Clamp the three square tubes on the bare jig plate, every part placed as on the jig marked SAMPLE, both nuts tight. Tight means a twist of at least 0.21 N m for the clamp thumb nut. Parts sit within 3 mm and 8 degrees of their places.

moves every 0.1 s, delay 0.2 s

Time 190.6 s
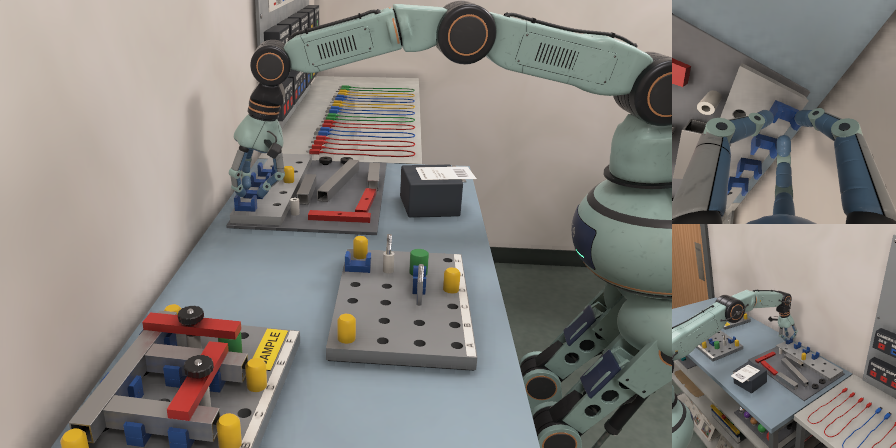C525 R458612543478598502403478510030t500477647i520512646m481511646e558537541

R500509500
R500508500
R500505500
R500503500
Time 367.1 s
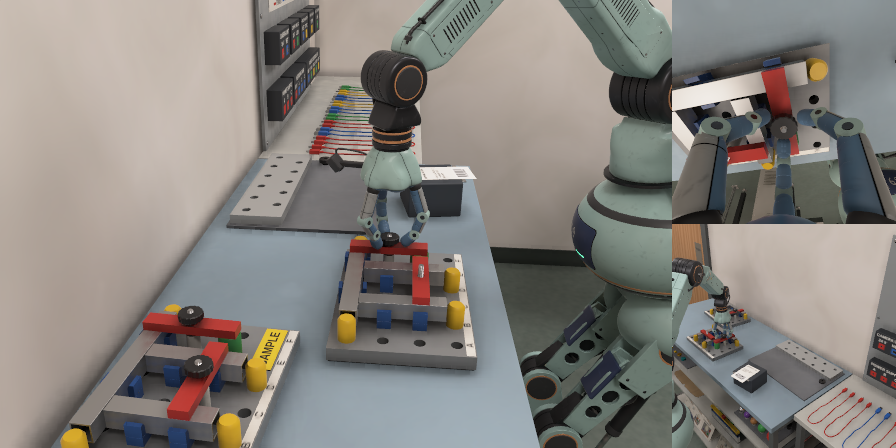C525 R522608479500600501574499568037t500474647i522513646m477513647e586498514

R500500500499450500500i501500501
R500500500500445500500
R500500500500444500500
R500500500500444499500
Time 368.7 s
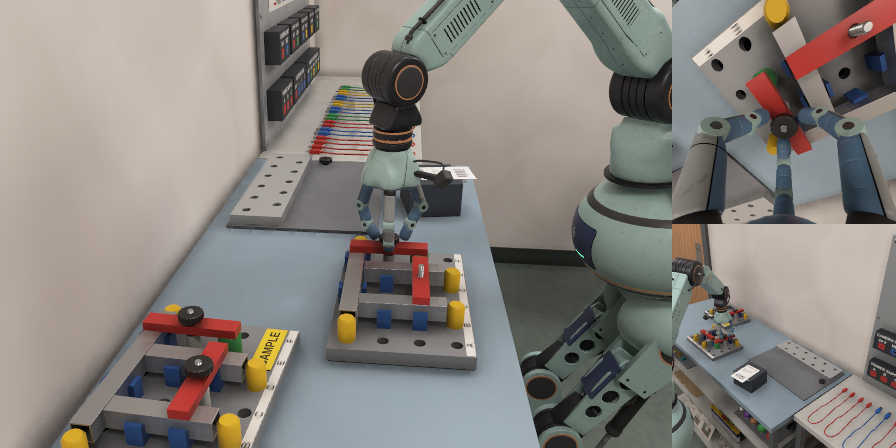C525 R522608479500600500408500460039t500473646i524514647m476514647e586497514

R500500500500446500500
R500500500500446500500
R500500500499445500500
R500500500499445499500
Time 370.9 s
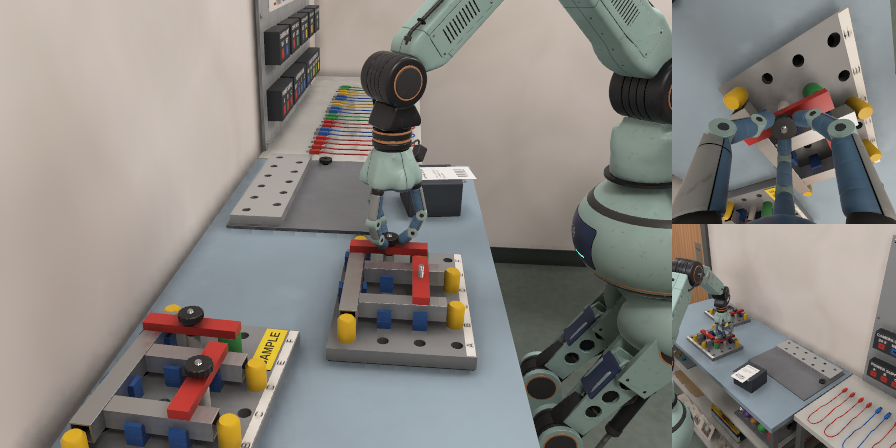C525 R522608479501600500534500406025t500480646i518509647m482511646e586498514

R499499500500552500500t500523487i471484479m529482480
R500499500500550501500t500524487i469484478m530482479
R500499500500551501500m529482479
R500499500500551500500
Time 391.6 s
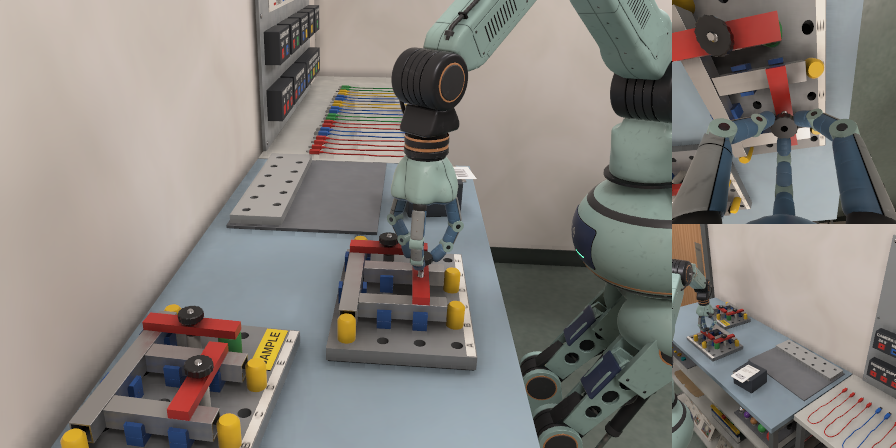C525 R532603453501600500569499428026t500479647i518511646m481511647e590499502

R500506500
R500506500
R500504500
Rm512494494
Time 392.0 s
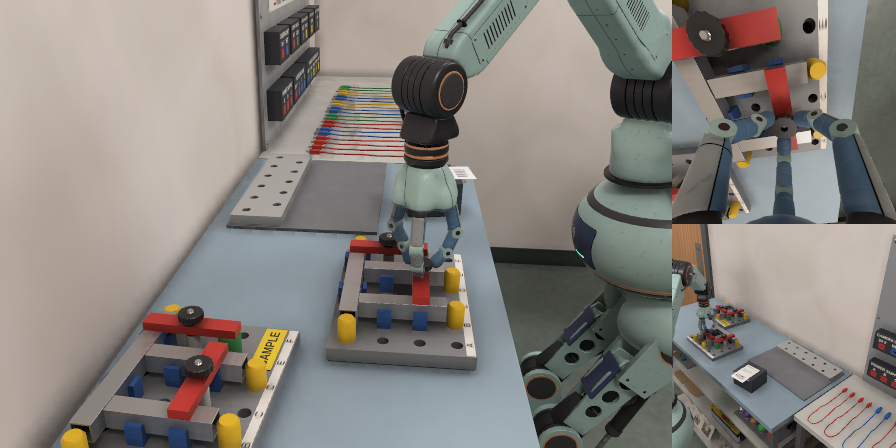C525 R532606453501600500569499428026t500479647i518511646m481511647e589500502

R500500500
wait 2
R500500500500523500500t500511495i488491494m514493494
R500500500500546500500m514493493
R500500500500554500500i486492493m514492493
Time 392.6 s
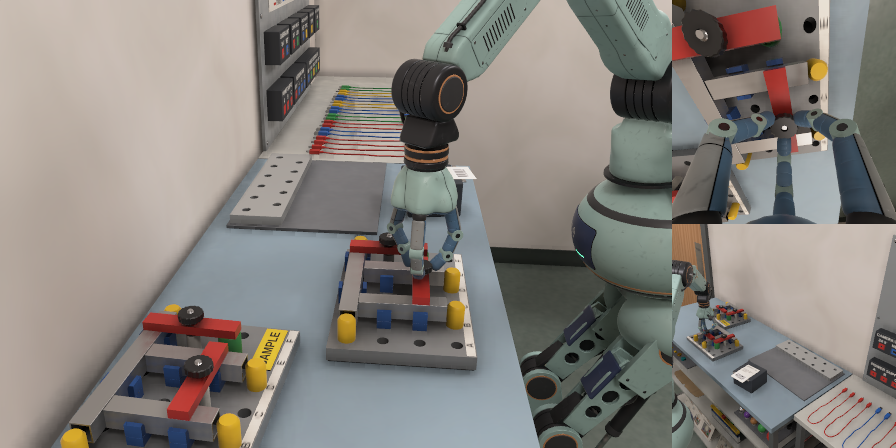C525 R532606453501600500566499425026t500479646i519510646m482511646e589501501

R500500500501555500500
R500500500501556499500
R500500500500554500500i486493493m513491493
R500500500500556500500
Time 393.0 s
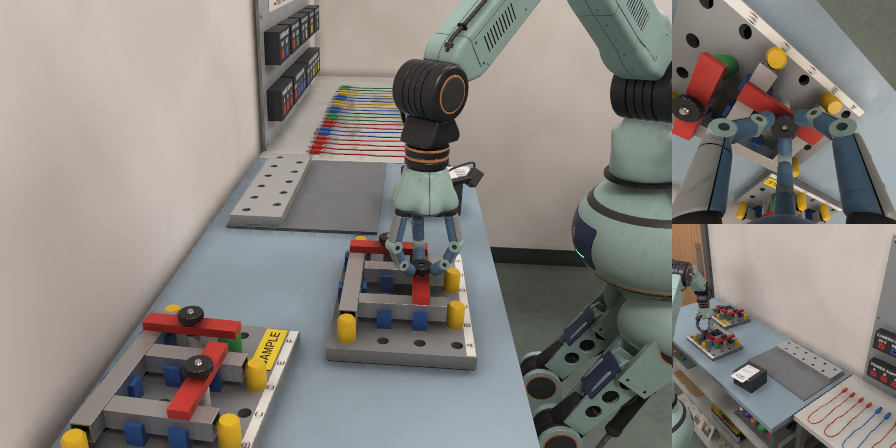C525 R532606453500600500492500400026t500480646i519510646m483512646e589500501

R500500500500555500500
R500500500500555499500
R500500500500556499500
R499500500501555500500
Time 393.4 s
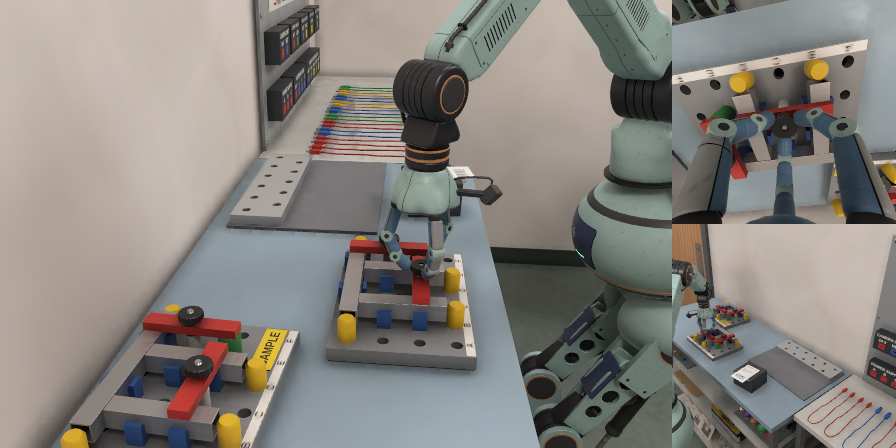C525 R532606453500600499421500438026t500479646i519510646m482511646e589500501

R500500500501555500500
R500500500500556500500i485494494m512491494
R499500500500555500500
R499500500500555500500
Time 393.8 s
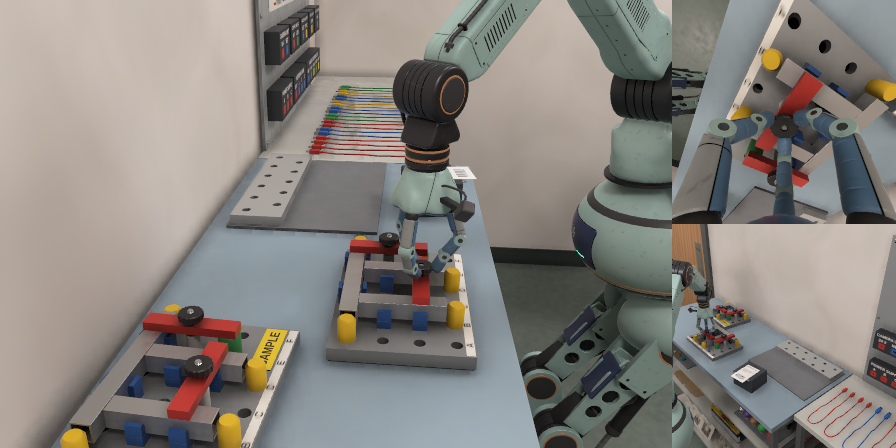C525 R532607453500600500401500517026t500479646i519510646m482511646e589501501

R500500500500556500500
R500500500501554499500
R500500500501555499500
R500500501500555500500
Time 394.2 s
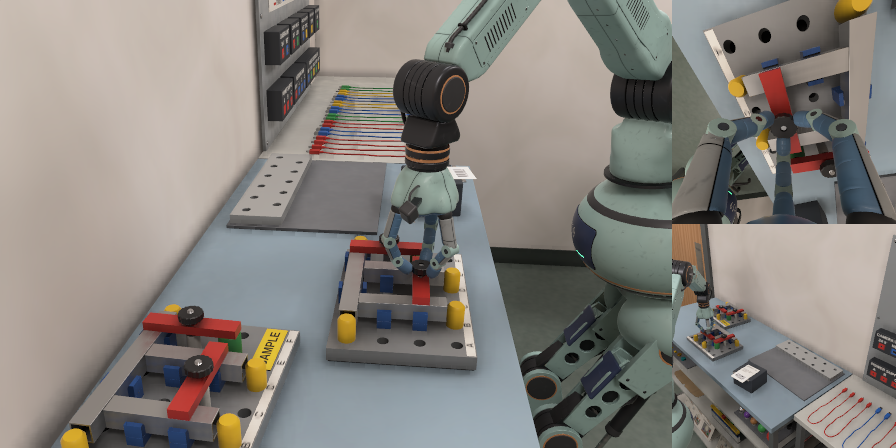C525 R532607452500600499446501584026t500479646i518510646m481510646e589500502

R500500501500556500500
R500500500501555500500
R500500500501551500500
R500500500500532500500t500512495i488492494m514493493
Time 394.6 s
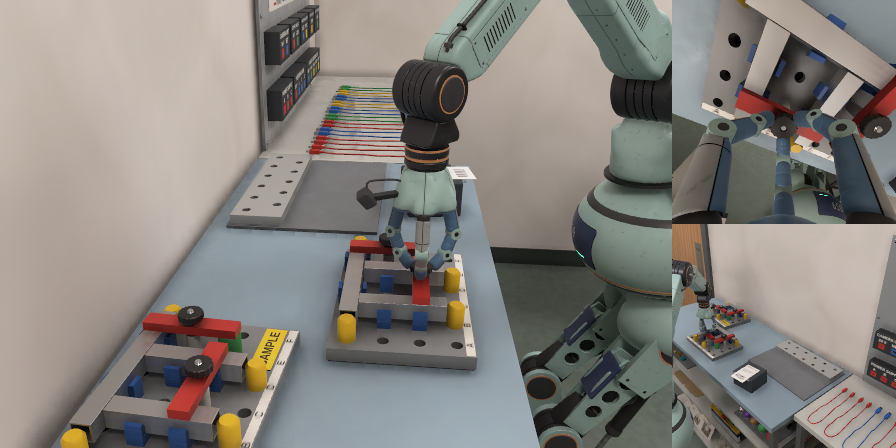C525 R532607453500600499525501597026t500479646i518510646m481510646e589500502

hold
hold
R500500500500500500500
hold
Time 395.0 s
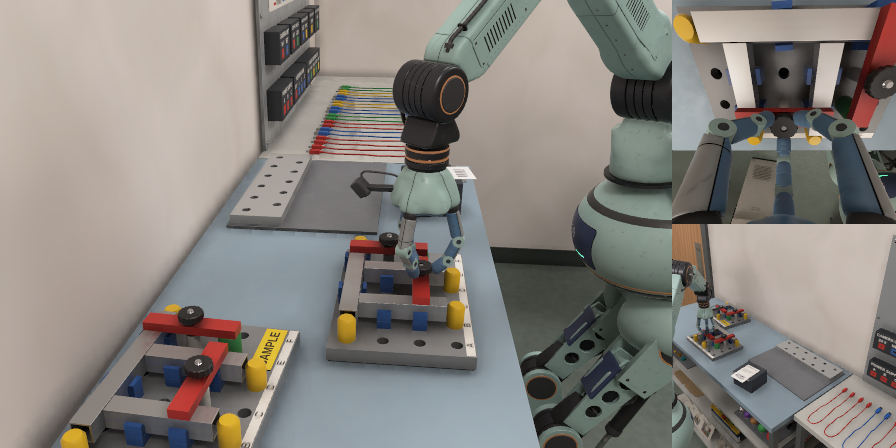C525 R532607452500600499560500580027t500479647i519511647m481511647e589500501

Rt500509496i490495495m511494495
Rt500503499i497498499m504498499
Rt500499500i501500500m499500500
Rt500497500i502501500m497501500
Rt500495500i504502500m496502500
Rt500495500i505503500m496503500
hold
Rt500499500i502501500m499501500
R500500500500496500500
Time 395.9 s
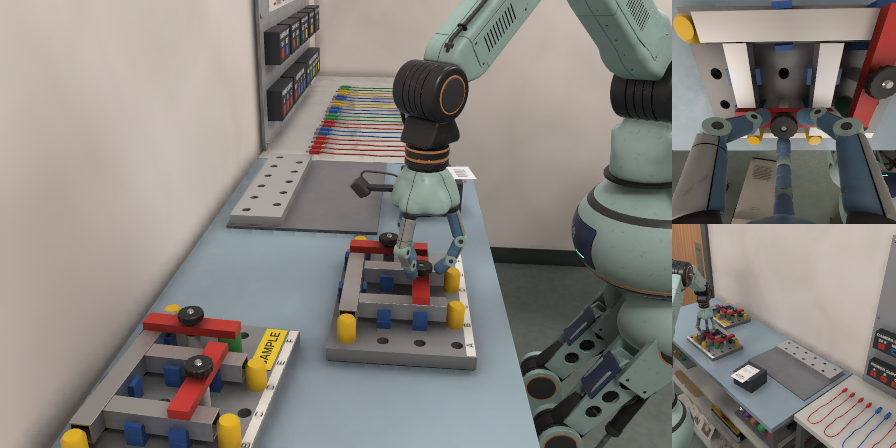C525 R532607452500600499560500580036t500474647i522513647m477513647e589500501

R500500500500477500500
R500500500500456500500
R500500500500446500500
R500500500499445500500
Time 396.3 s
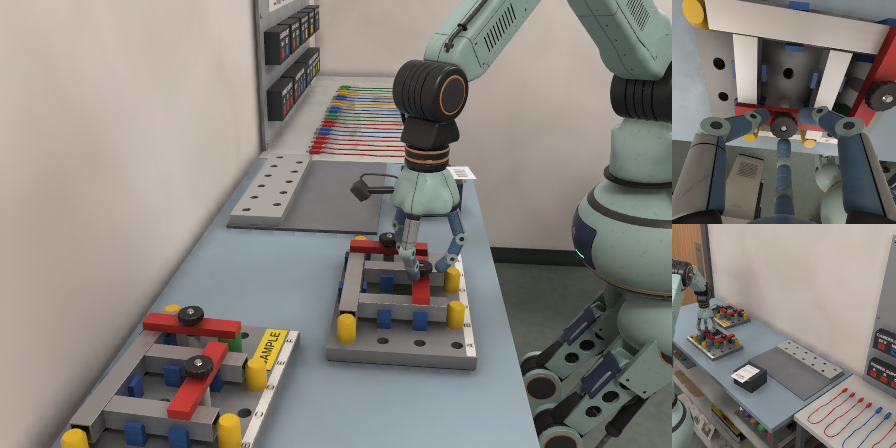C525 R532607452500600500540500592039t500473647i524514647m476514647e589500501

R500500500499444500500
R500500500500443500500
R500500500500444500500
R500500500499445500500
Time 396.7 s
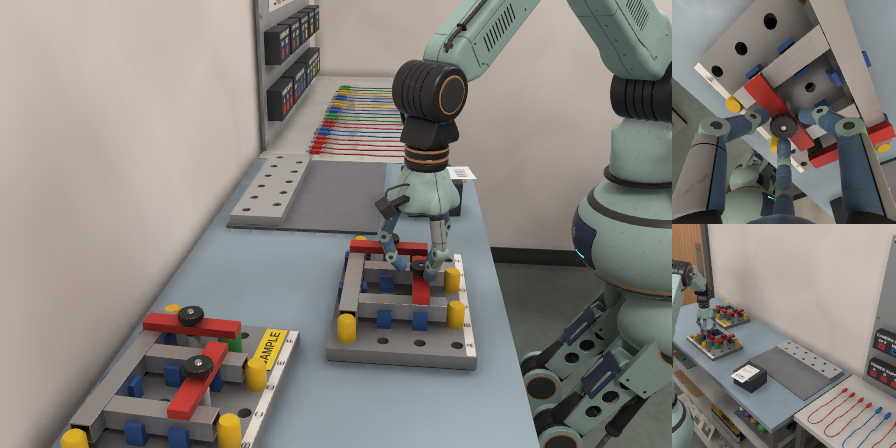C525 R532607453500600500459501591039t500473647i524514647m476514647e589501501

R500500500499445500500
R500500500499444501500
R500500500499445501500
R500500500500444500500
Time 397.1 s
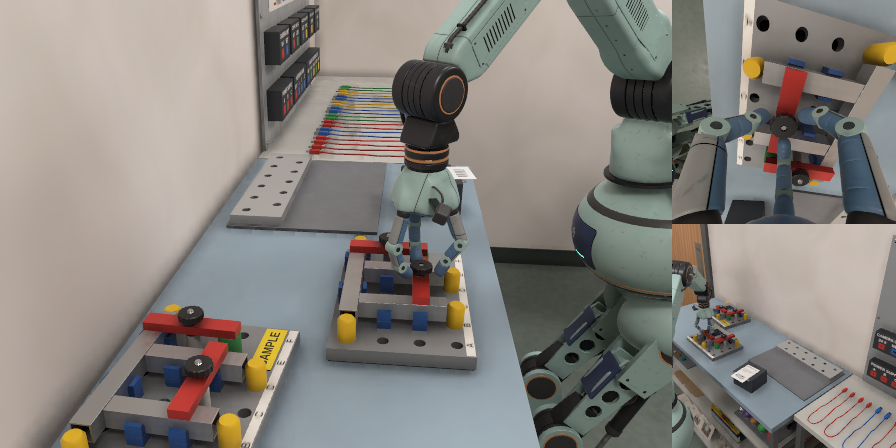C525 R532607452500600500405501531039t500473647i524514647m476514647e589501501

R500500500500444500500
R500500500500444500500
R500500500500444500500
R500500500500444500500
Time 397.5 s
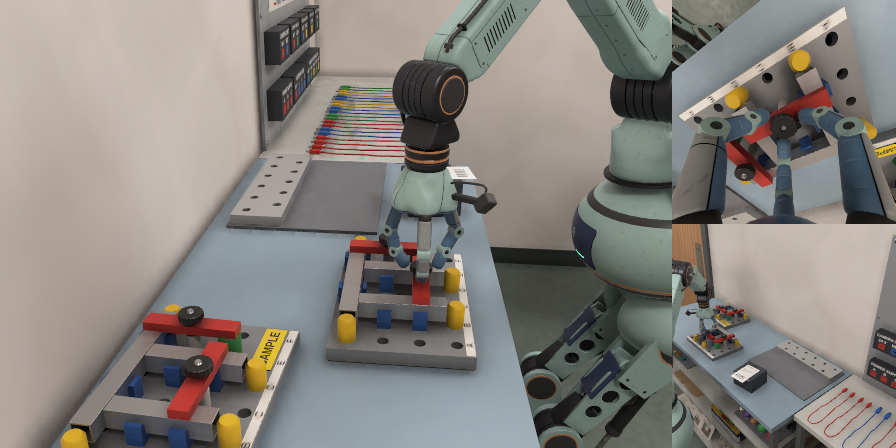C525 R532607452500600499413500450039t500473647i524514647m476514647e589500501

R500500500499443500500
R500500500499443500500
R500500500500444501500
R500500500500444501500
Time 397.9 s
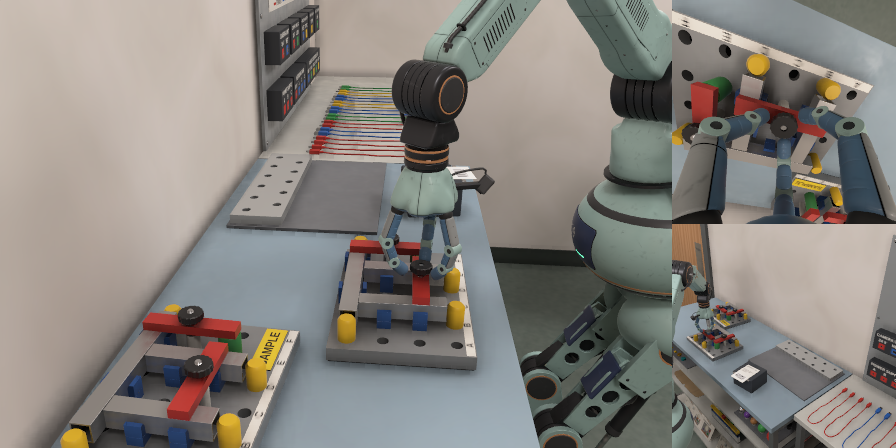C525 R532607452501600499479499402039t500473647i524514647m476514647e589501501

R500500500500444500500
R500500500500444500500
R500500500499444500500
R500500500499445500500
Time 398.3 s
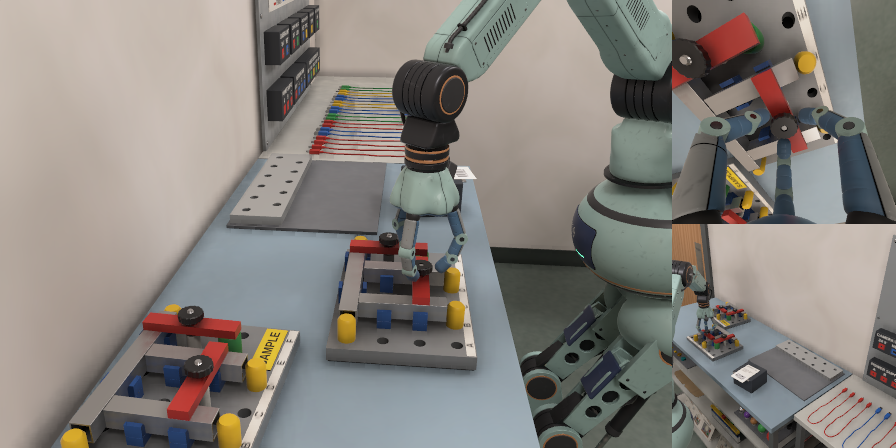C525 R532607452501600500559500419039t500473647i524514647m476514647e589501501

R500500500500445501500
R500500500500444501500
R500500500499445500500
R500500500499448500500
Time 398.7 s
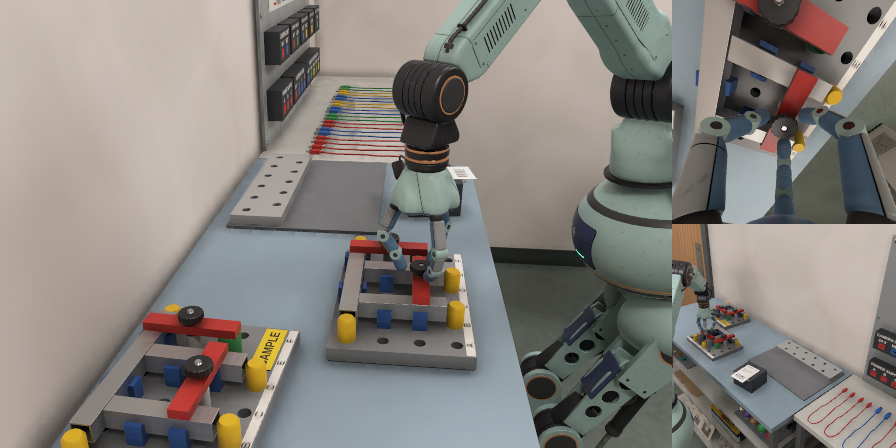C525 R532607452500600500599500489039t500473647i524514647m476514647e589501501

R500500501500468500500
R500500500500488500500
hold
R500500500
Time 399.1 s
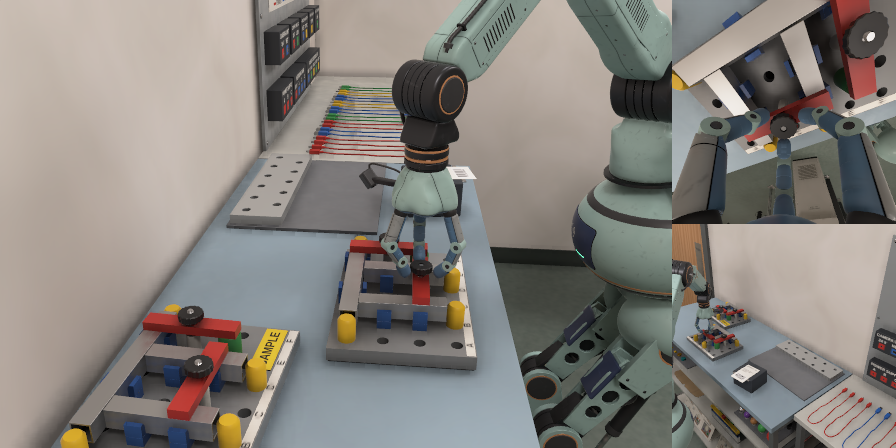C525 R532607453501600500588500548039t500473647i524514647m476514647e589501501

Rt500505500i495498500m505497500
hold
Rt500505500i495497500m505497500
Rt500505500i495497500m505497500
Rt500503500i495497500m501500500
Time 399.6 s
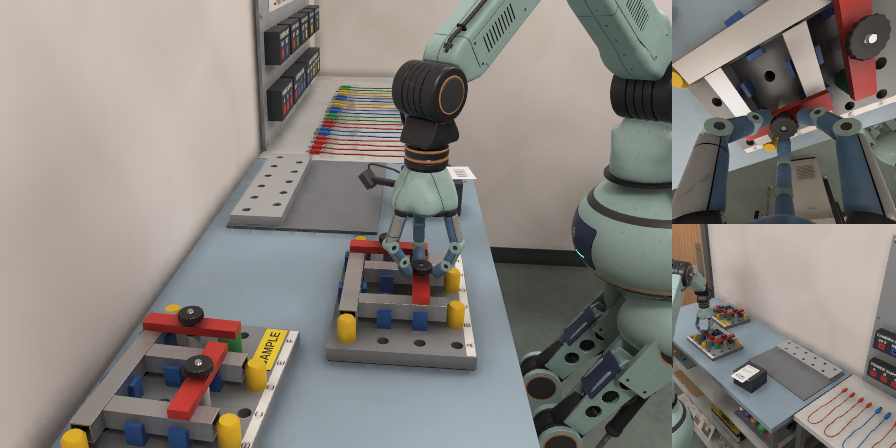C525 R532607453501600499588500548032t500476647i521512647m479512647e589501501

Rt500503499i496498498m504498498
Rt500507496i492495495m510494495
Rt500509496i490494494m512493494
R500500500500504500500
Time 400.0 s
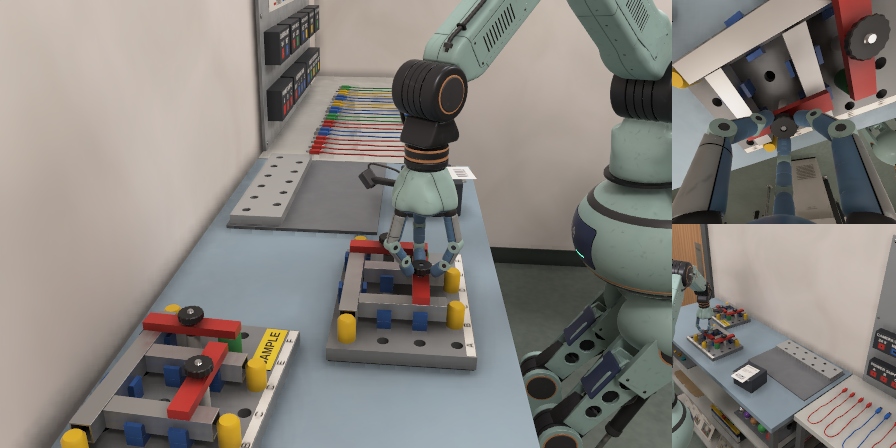C525 R532607453501600499588500548028t500478647i518511647m481511647e589501501

R500500500500522500500t500508497m510494495
R500500500500541500500
R500500500501551500500i490495496
R500500500501553500500t500509496i489495495m511492495
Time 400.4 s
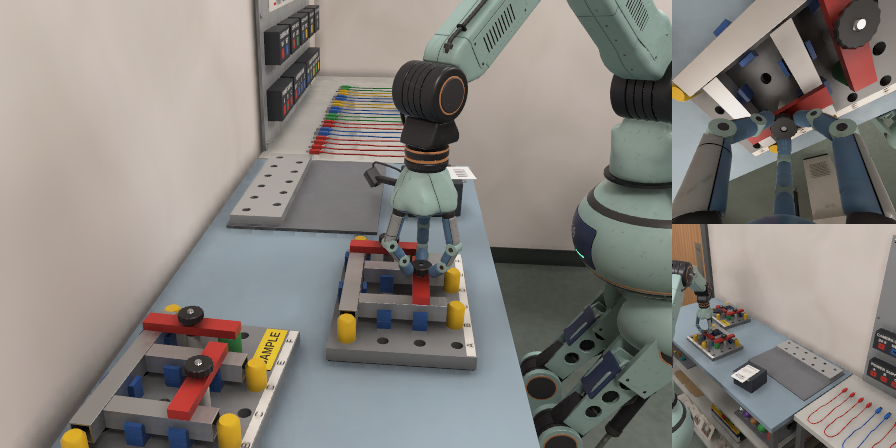C525 R532607452500600499596500528026t500479646i518510646m482511646e589501501

R500500500500552500500t500510496i487494494m512492494
R500499500500552500500t500511495i486493493m513491493
R500499500500552499500
R500500500500553499500
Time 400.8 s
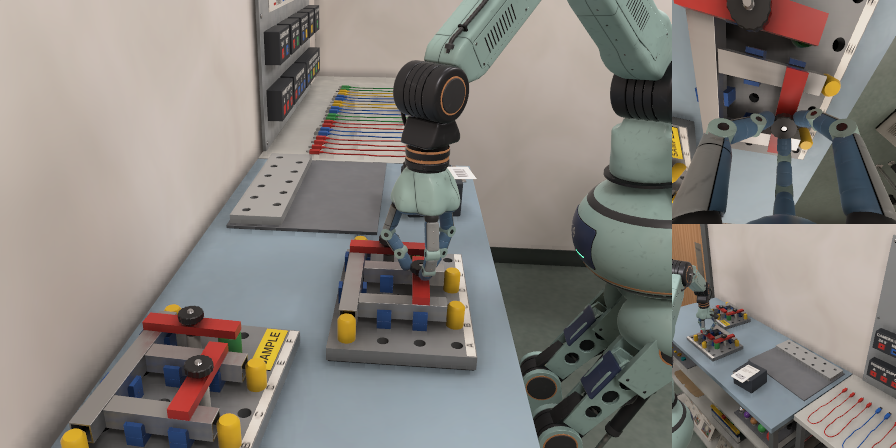C525 R532607452500600499588500453026t500479646i518510646m482511646e589500501

R500500500501553499500
R500499500501552500500
R500499500500551500500
R500500500500551500500
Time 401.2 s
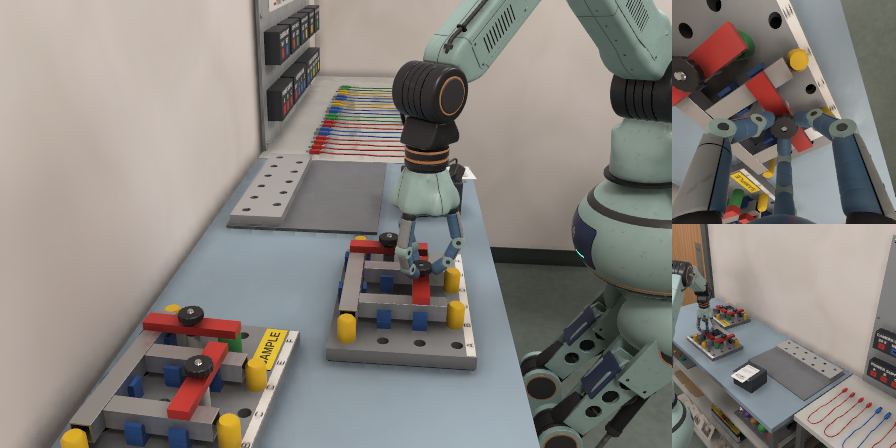C525 R532607452501600500528500404026t500479646i518510646m482511646e589501501

R500500500500552499500
R500499500500553499500
R500499500501553500500
R500500500501553500500
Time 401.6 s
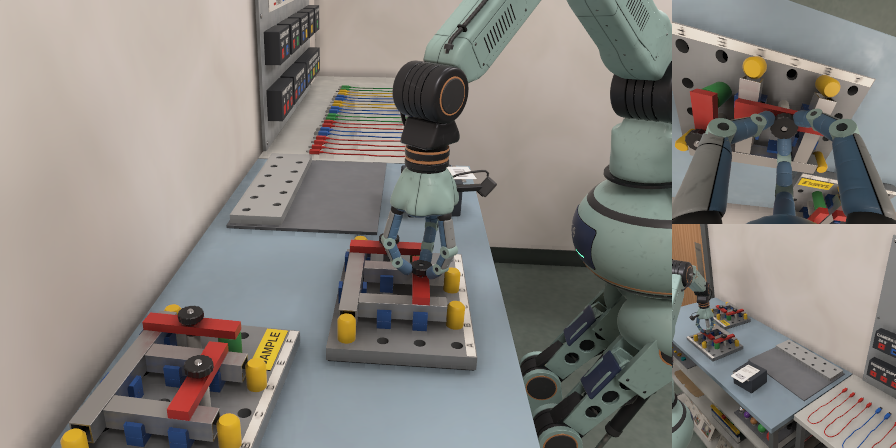C525 R532607452500600499453500412026t500479646i518510646m482511646e589501501

R500500500500552500500
R499499500500552500500
R499499500500553500500
R500500500500552500500
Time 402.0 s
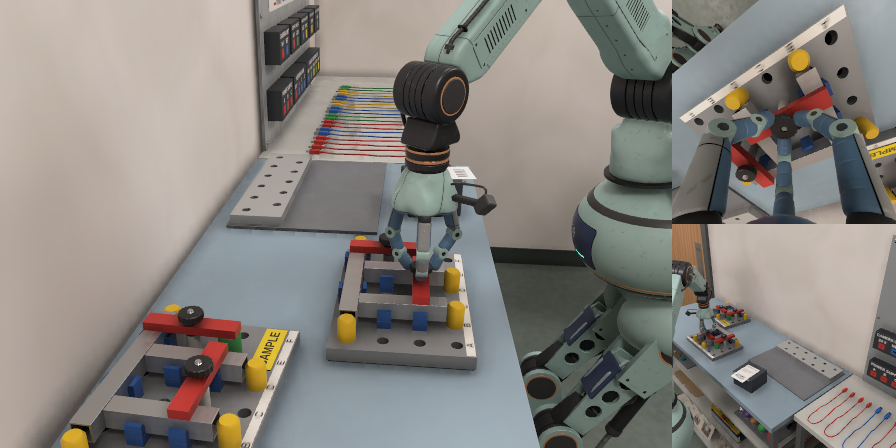C525 R532607452500600500404500471026t500479646i518510646m482511646e589501501

R500500500500551500500
R500499500500552499500
R500499500500552499500
R500500500500552500500
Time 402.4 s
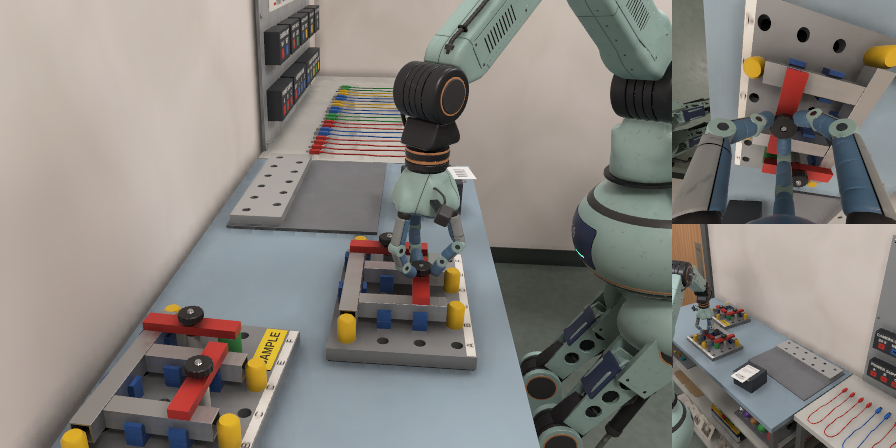C525 R532607452500600500411500546026t500479646i518510646m482511646e589501501

R500499500501552500500
R500499500501552500500
R500500500500553500500
R500499500500552500500
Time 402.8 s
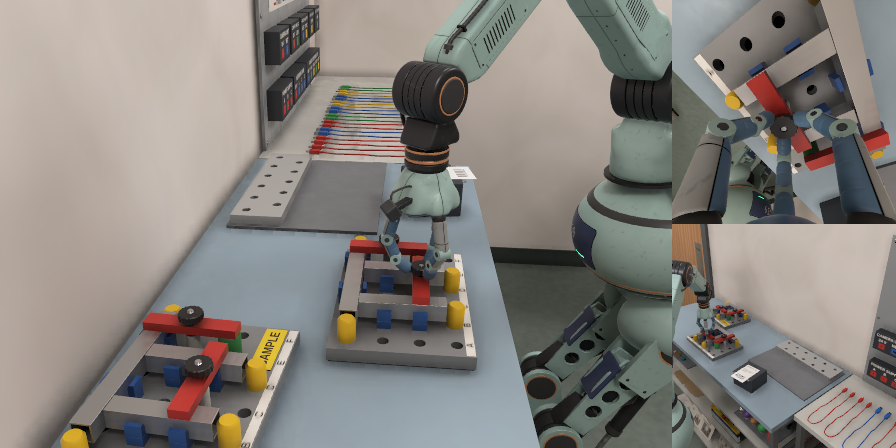C525 R532607452500600500460501592026t500479646i518510646m482511646e589501501

R500499500500552500500i486494494m513490494
R500500500501549500500
R500499500500531500500
hold
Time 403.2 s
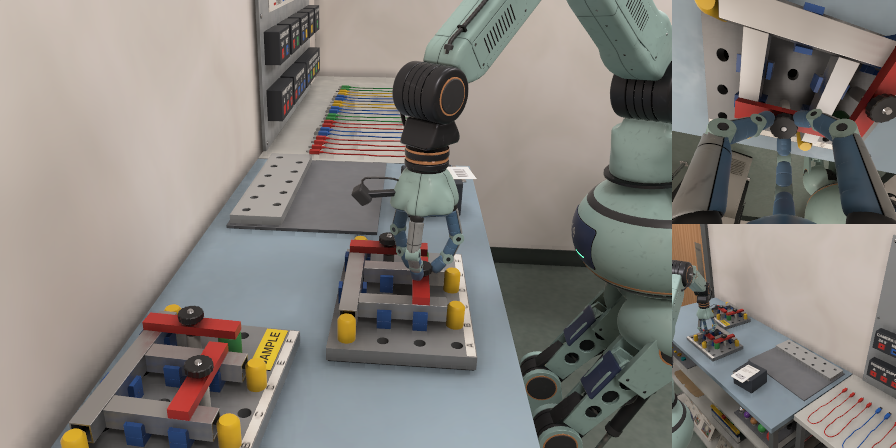C525 R532607452500600499545501589026t500479646i518510646m482510647e589501501

R500500500500501500500
hold
Rt500508497i490495495m510493495
Rt500503499i496498499m504498499
Rt500499500i501500500m499500500
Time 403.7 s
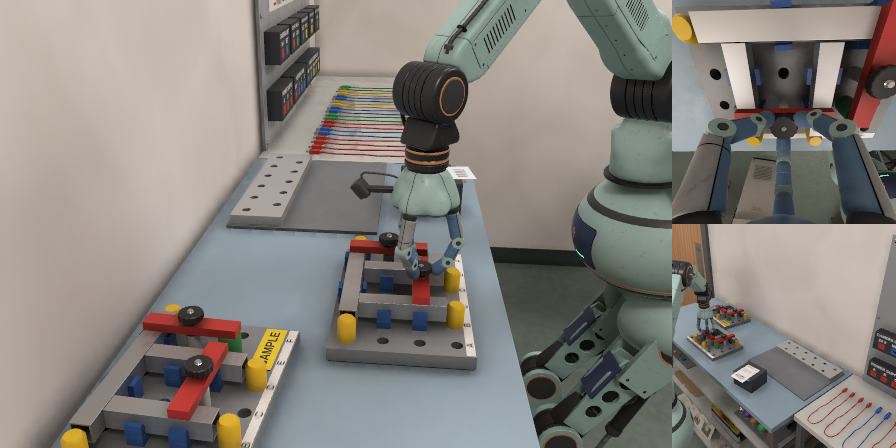C525 R532607452500600499560500580027t500479647i518511647m481511647e589501501

Rt500497500i503502500m497501500
Rt500495500i504502500m496502500
Rt500495500i505503500m495503500
Rt500497500i503502500m497502500
Ri502501500
R500500500500497500500
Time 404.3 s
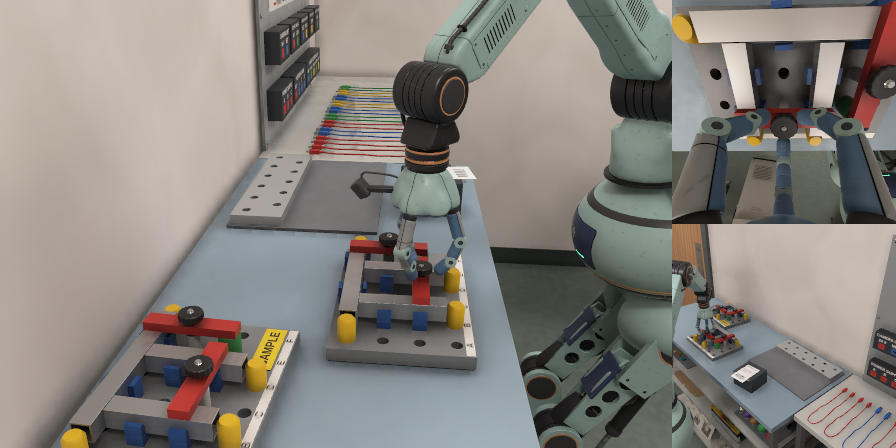C525 R532607452500600499560500580038t500473647i523514647m476513647e589501501

R500500500500479500500
R500500500500459500500
R500500500500450500500
R500500500500449500500
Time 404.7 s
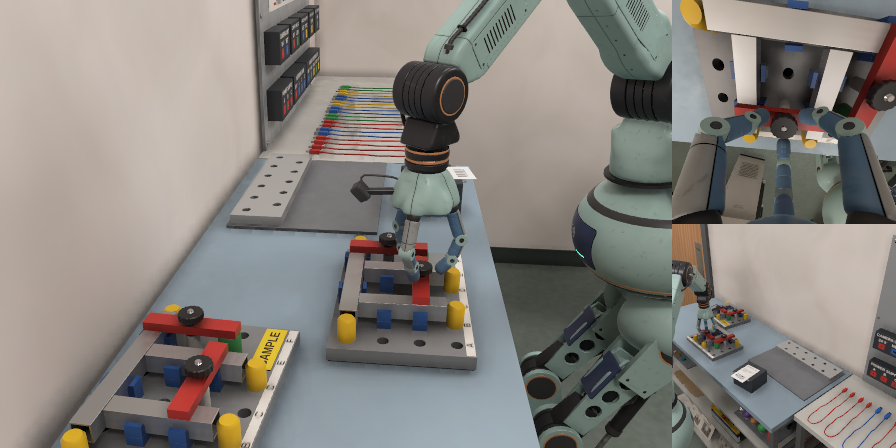C525 R532607452500600500541500591039t500473647i524514647m476513647e589501501

R500500500499448500500
R500500500499447500500
R500500501499448500500
R500500500500449500500
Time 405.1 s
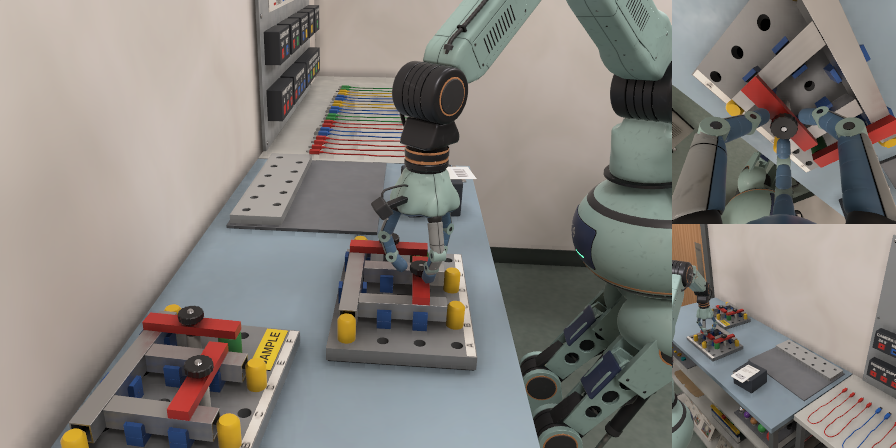C525 R532607452500600499465501594039t500473647i524514647m476513647e589501501

R500500500500448501500
R500500500499449500500
R500499500499449500500
R499500500500448500500
